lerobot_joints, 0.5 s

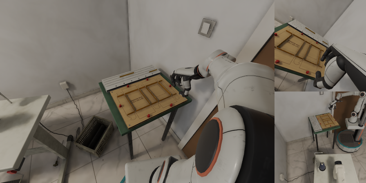R joints 36 -13 122 20 56 -79, 481 -167 970, 0 0 -100, 99 17 0, 30, tips 23 31 157, 23 102 158, 8 62 105, -14 57 94, -30 55 85. Torso joints 390. Base. Head -8 45. Camera 21 145 1459, 70 -10 -71, -14 -99 0
{"j1.pos": 35.7, "j2.pos": -12.6, "j3.pos": 122.5, "j4.pos": 20.4, "j5.pos": 55.9, "j6.pos": -79.4, "grip.pos": 22, "thumb_x.pos": 22.7, "thumb_y.pos": 30.9, "thumb_z.pos": 156.5, "index_x.pos": 23.3, "index_y.pos": 101.9, "index_z.pos": 157.9, "middle_x.pos": 8.5, "middle_y.pos": 61.7, "middle_z.pos": 105.0, "ring_x.pos": -13.7, "ring_y.pos": 57.0, "ring_z.pos": 94.1, "little_x.pos": -30.4, "little_y.pos": 55.2, "little_z.pos": 84.7, "t1.pos": 389.8, "forward.pos": 0.0, "left.pos": 0.0, "turn_left.pos": 0.0, "pan.pos": -8.1, "tilt.pos": 45.0}

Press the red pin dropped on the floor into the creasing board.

{"j1.pos": 35.7, "j2.pos": -12.6, "j3.pos": 121.7, "j4.pos": 19.6, "j5.pos": 57.1, "j6.pos": -79.0, "grip.pos": 22, "thumb_x.pos": 22.6, "thumb_y.pos": 31.0, "thumb_z.pos": 156.5, "index_x.pos": 23.7, "index_y.pos": 101.9, "index_z.pos": 158.4, "middle_x.pos": 8.4, "middle_y.pos": 61.7, "middle_z.pos": 104.7, "ring_x.pos": -13.7, "ring_y.pos": 56.9, "ring_z.pos": 93.2, "little_x.pos": -30.2, "little_y.pos": 55.0, "little_z.pos": 84.9, "t1.pos": 389.8, "forward.pos": 0.0, "left.pos": 0.1, "turn_left.pos": 0.0, "pan.pos": -8.2, "tilt.pos": 45.0}
